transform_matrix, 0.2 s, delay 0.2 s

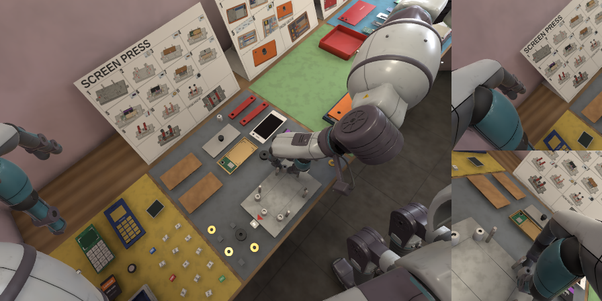R 431 338 54, 2 0 -100, 82 58 2, 3, tips 21 41 153, 24 75 154, 9 55 79. L 490 770 326, 0 0 -100, -100 0 0, 119, tips 21 14 152, 30 -130 154, 6 -130 154. Camera 238 543 648, 47 -12 -88, -43 -90 -10
right matrix: -0.577 0.817 0.022 0.431 0.817 0.577 -0.004 0.338 -0.016 0.016 -1.000 0.054; gripper: 0.003; thumb: 0.021 0.041 0.153; index: 0.024 0.075 0.154; middle: 0.009 0.055 0.079
left matrix: 0.000 -1.000 0.000 0.490 -1.000 0.000 0.000 0.770 0.000 0.000 -1.000 0.326; gripper: 0.119; thumb: 0.021 0.014 0.152; index: 0.030 -0.130 0.154; middle: 0.006 -0.130 0.154

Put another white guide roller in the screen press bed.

right matrix: -0.577 0.817 0.022 0.431 0.817 0.577 -0.004 0.338 -0.016 0.016 -1.000 0.044; gripper: 0.000; thumb: 0.022 0.049 0.151; index: 0.025 0.067 0.153
left matrix: 0.000 -1.000 -0.001 0.490 -1.000 0.000 0.000 0.770 0.000 0.001 -1.000 0.326
